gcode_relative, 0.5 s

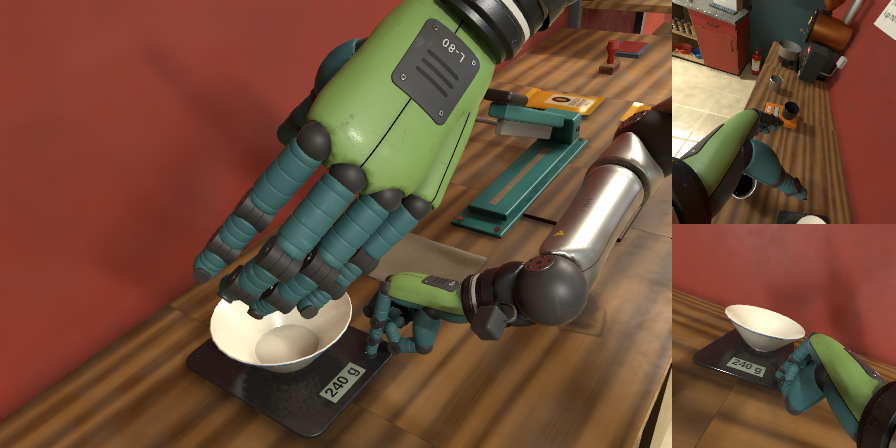R 551 204 30, 48 29 -83, 87 -20 44, 0, tips 21 44 81, 17 47 124, 6 43 75, -10 40 66, -22 39 60. L 472 452 391, 76 6 -64, 24 -95 20, 96, tips 15 12 123, 21 -106 124, 4 -106 125, -13 -107 122, -28 -104 102. Camera 272 683 554, 47 -71 -53, -86 -50 -9

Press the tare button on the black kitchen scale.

T1 G91 G1 X-36.2 Y-19.0 Z63.8
